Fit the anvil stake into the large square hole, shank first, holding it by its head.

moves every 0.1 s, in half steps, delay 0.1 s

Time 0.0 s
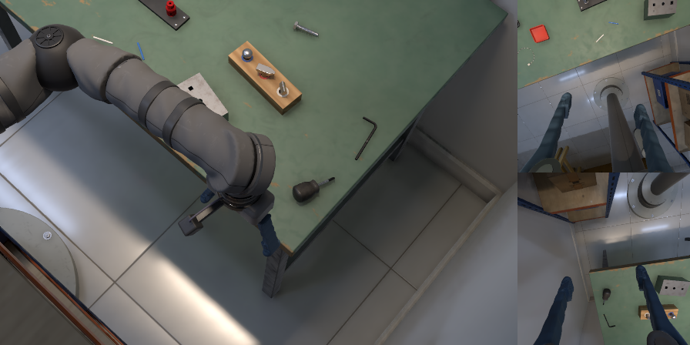C569 R501777340500600500425500566124e434726387 L387752431500600500532500405124e317681476

hold
Re502516496
Re504540491
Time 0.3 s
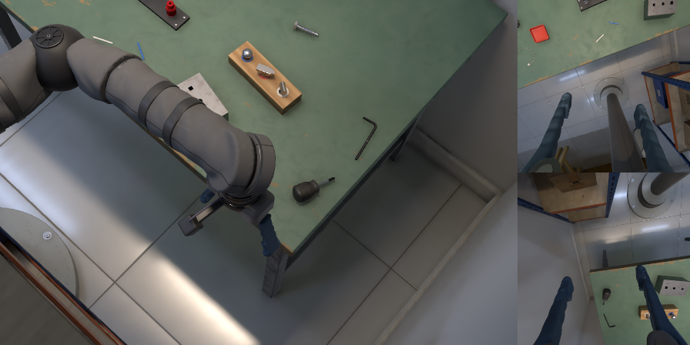C569 R501777340500600500425500566124e434726387 L387752431500600500532500405124e317681476

Re506558485
Re506564481
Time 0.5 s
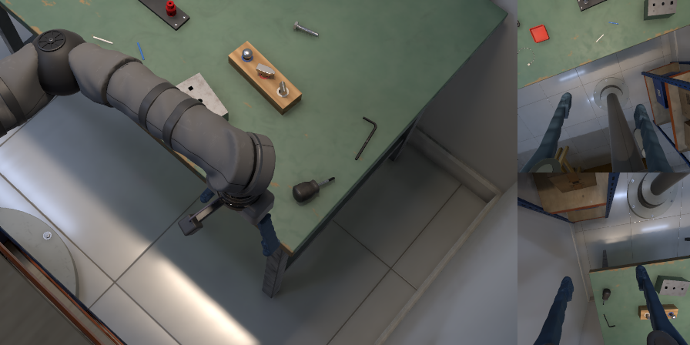C569 R501777340500600500425500566124e434728386 L387752431500600500532500405124e317681476

Re508564477
R501502507500498500460e504556480
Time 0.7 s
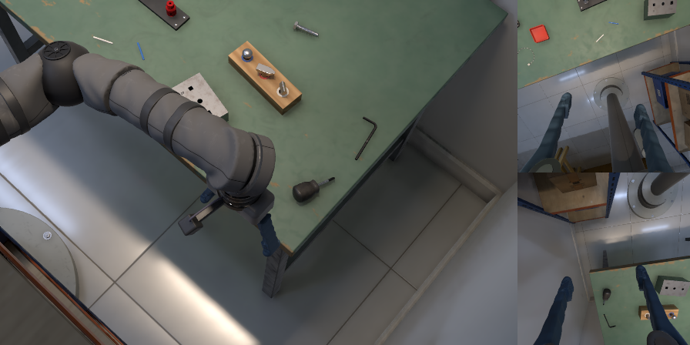C569 R501777340500600500425500566124e434734385 L387752431500600500532500405124e317681476

R503506523501494498460e494544493
R508510547498484495460
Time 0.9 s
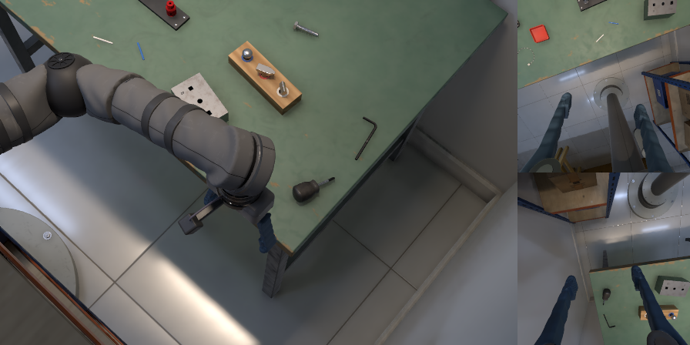C569 R501778341500600499424501565085e434741383 L387752431500600500532500405124e317681476

R511516579496466489460
R516520603489448484460
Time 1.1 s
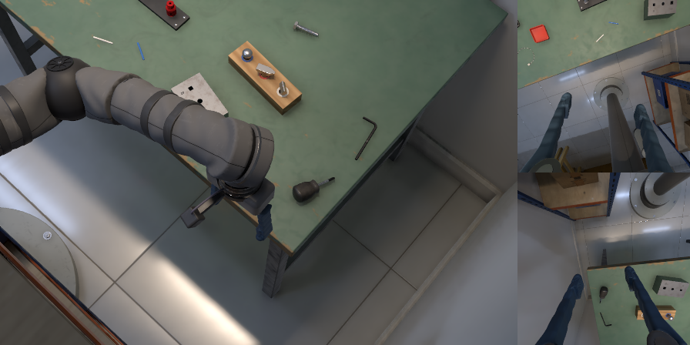C569 R502779347503600498419503559084e432744385 L387752431500600500532500405124e317681476

R520524624485430480500
R522524634479420478500
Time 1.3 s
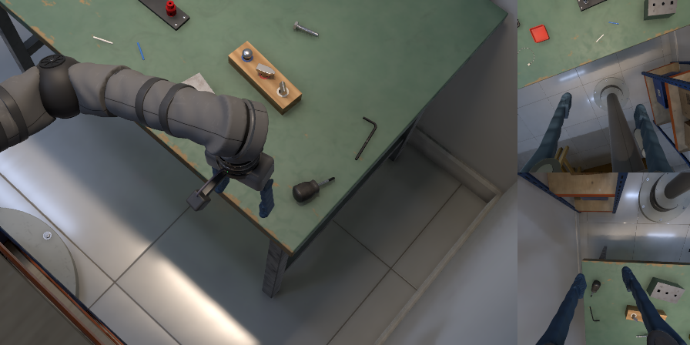C569 R504780354507600496412508547060e430747386 L387752431500600500532500405124e317681476

R522526639475414478500
R522526639471414481500
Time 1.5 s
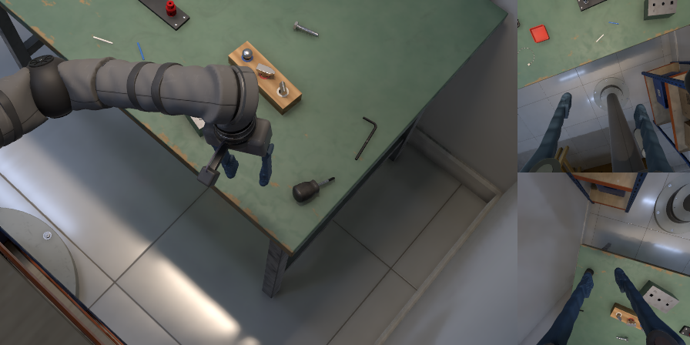C569 R506782366515598492404517523044e424752389 L387752431500600500532500405124e317681476

R522526639467414481500
R524526639464416482500
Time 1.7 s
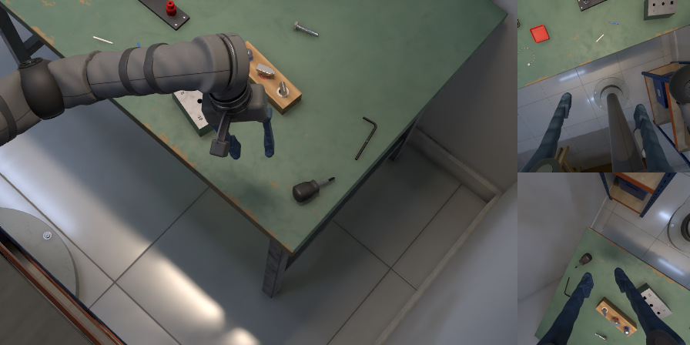C569 R508785379523596488403523495044e419758391 L387752431500600500532500405124e317681476

R522526639462416483500
R522528639458418486500
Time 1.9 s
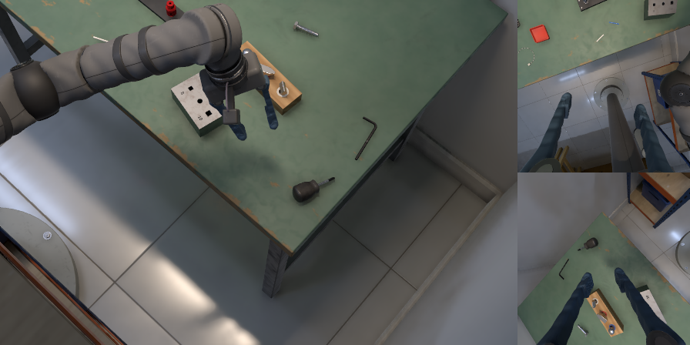C569 R510788394534593483411525461044e413762393 L387752431500600500532500405124e317681476

R523530637454420486500
R523534632453424488500
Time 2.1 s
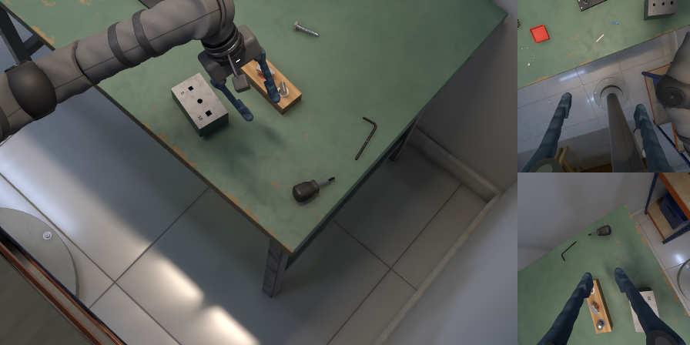C569 R511790403539590480421522443044e412763393 L387752431500600500532500405124e317681476

R520536623454432491500
R519538607460444491500
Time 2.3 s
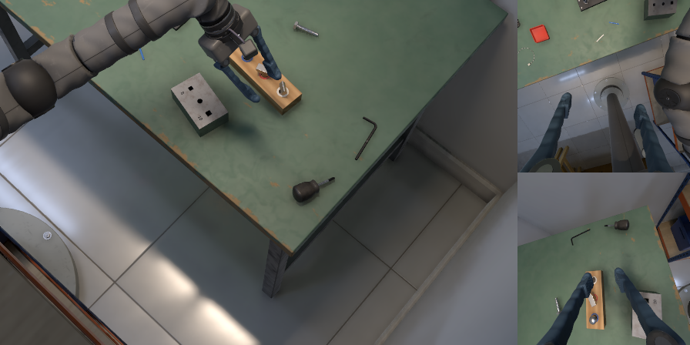C569 R513793415547585477437514424044e411763394 L387752431500600500532500405124e317681476

R516540588470460493500
R514540567480472496500
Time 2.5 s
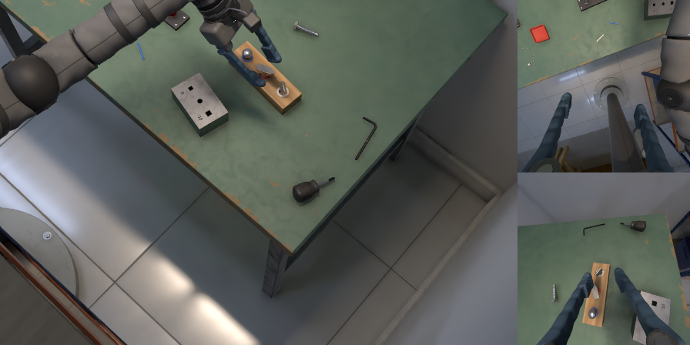C569 R514796424552581474450505413044e412760394 L387752431500600500532500405124e317681476

R511536544
R507528525
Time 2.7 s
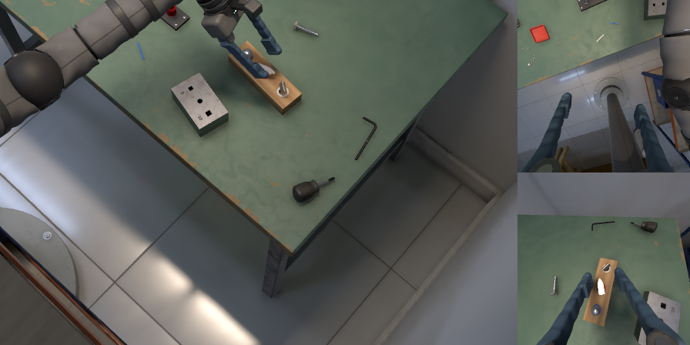C569 R515800430555579473457500410044e414757395 L387752431500600500532500405124e317681476

R506518511
R504510506
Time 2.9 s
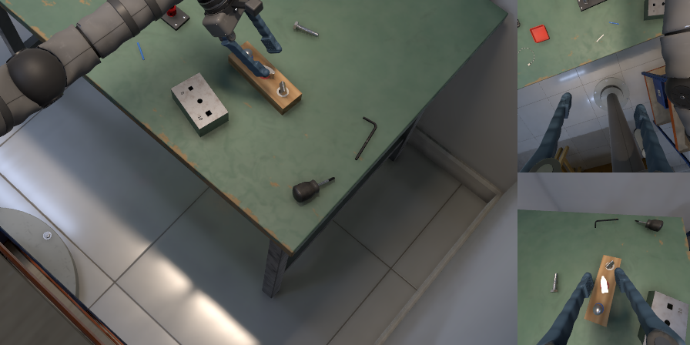C569 R516803432556579474458499409044e416755395 L387752431500600500532500405124e317681476

hold
hold
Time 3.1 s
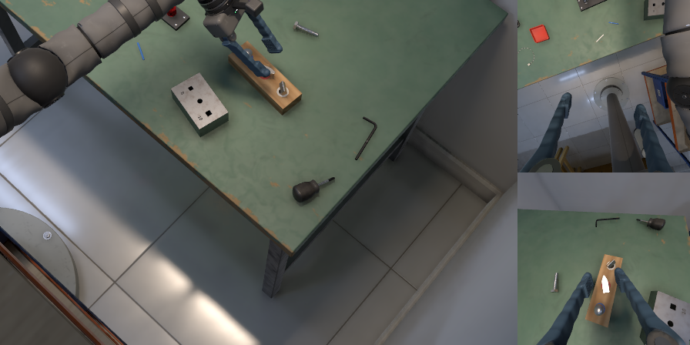C569 R516804432556579474458500409044e417754394 L387752431500600500532500405124e317681476

hold
R502516501500498500488
R503530503
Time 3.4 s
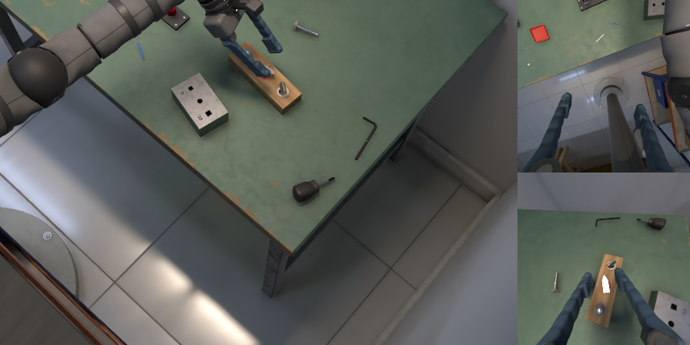C569 R516804432556579474458500409044e417754394 L387752431500600500532500405124e317681476

R504540502
R504538502501498498500
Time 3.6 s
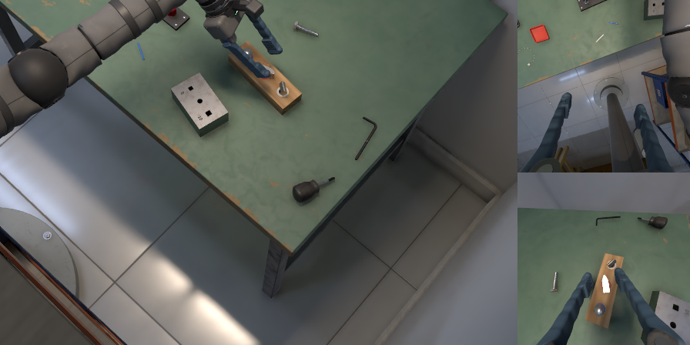C569 R516806433556579475459500409044e417755394 L387752431500600500532500405124e317681476

R501532503
R499526502
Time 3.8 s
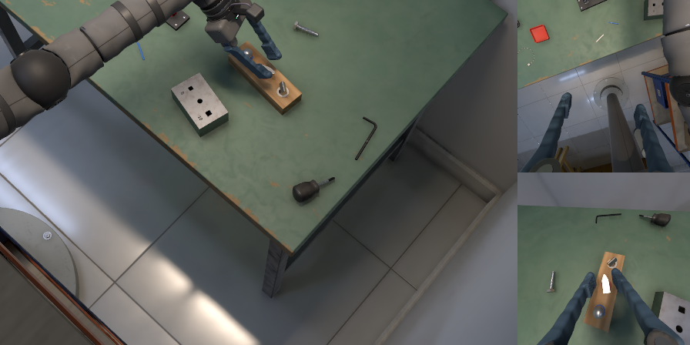C569 R517809433556579475459500409032e418754393 L387752431500600500532500405124e317681476

R500514500
R500508500
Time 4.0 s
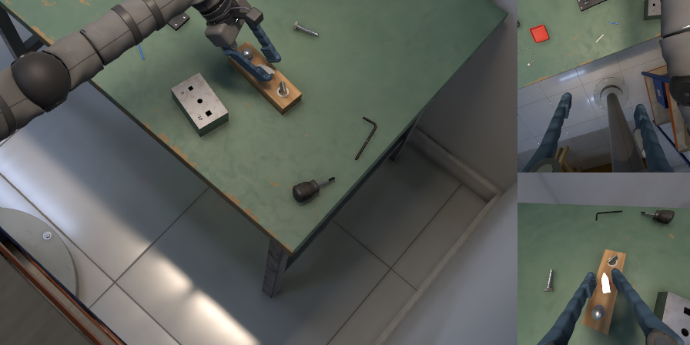C569 R517812433557579475460500409032e418755393 L387752431500600500532500405124e317681476

hold
hold
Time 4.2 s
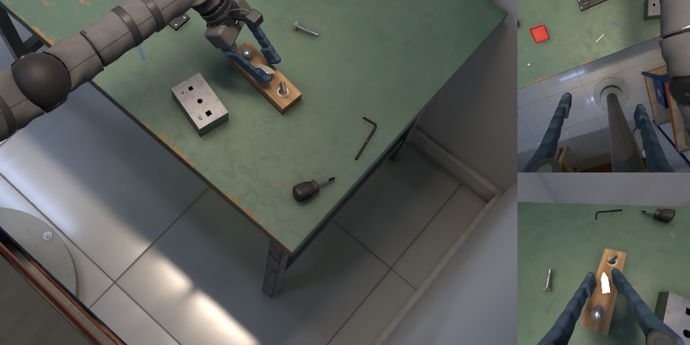C569 R516813433557579475460500408032e418755393 L387752431500600500532500405124e317681476

hold
R500500500500500500468
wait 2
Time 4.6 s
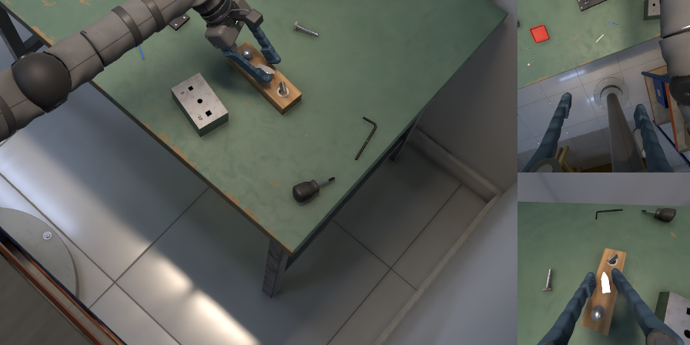C569 R516813433557579475460500408032e418755393 L387752431500600500532500405124e317681476

hold
hold
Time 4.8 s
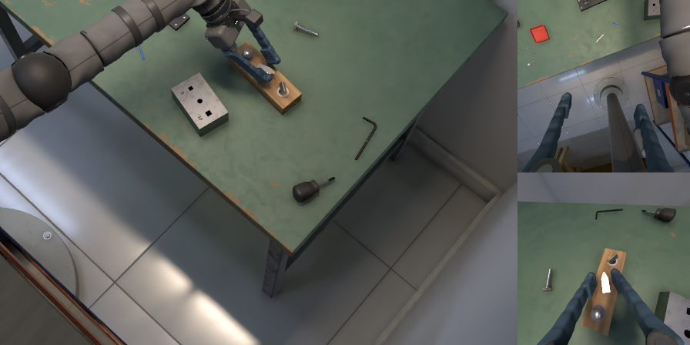C569 R516813433557579475460500408021e418755393 L387752431500600500532500405124e317681476

hold
R500498500
R500484500
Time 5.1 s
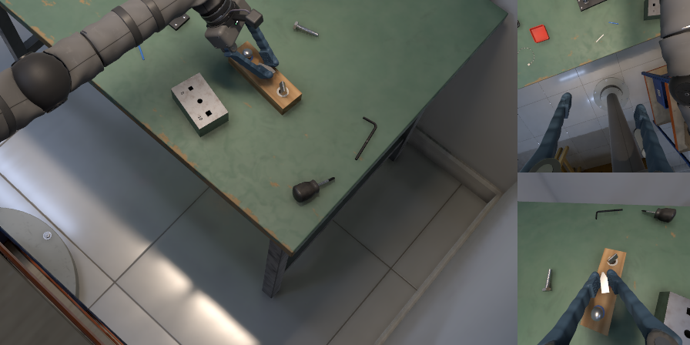C569 R516813433557579475460500408013e418755393 L387752431500600500532500405124e317681476

R500466500
R497440497500504500500
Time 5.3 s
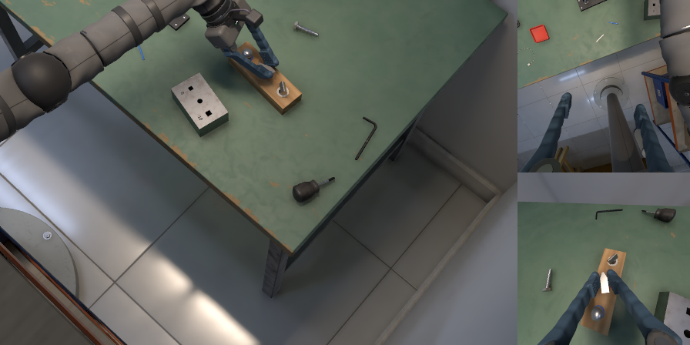C569 R516812433557579475460500408013e418755393 L387752431500600500532500405124e317681476

R491422492502510501500
R468424473501524503500
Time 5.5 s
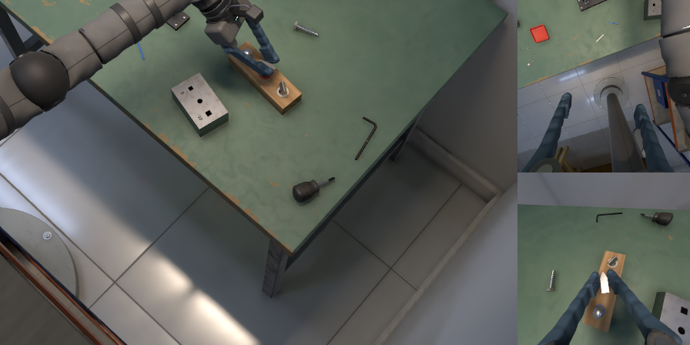C569 R516808433557579475460500409013e417755394 L387752431500600500532500405124e317681476

R443440451501536503500
R421466432501544503500
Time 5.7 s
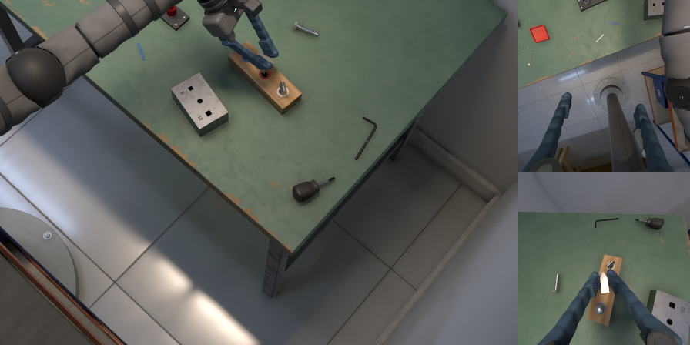C569 R515801431555579473455501411013e415755395 L387752431500600500532500405124e317681476

R409486423500548500500
R406498420498550499500
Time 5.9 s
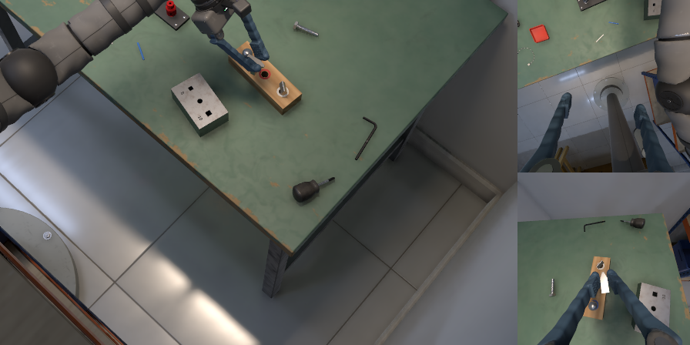C569 R508797426551580468444502417013e410759396 L387752431500600500532500405124e317681476

R409506423496548500500e454548495
R419512432496542500500e466546487
